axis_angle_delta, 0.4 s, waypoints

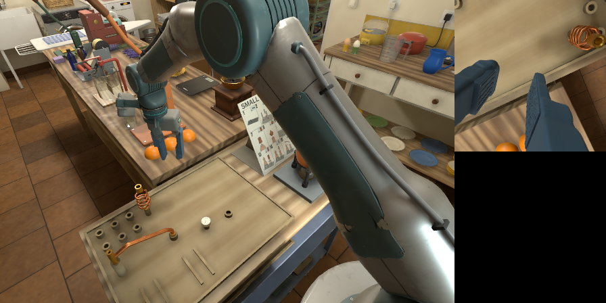R 685 -59 230, 0 0 -100, 79 62 0, 34. Base. Camera 148 234 738, 52 -55 -66, -74 -67 -3

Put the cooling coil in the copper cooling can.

position: 3.7 11.5 -4.7; rotation: 0.06 -0.11 0.99 4.6
base: 0.0 0.0 0.0
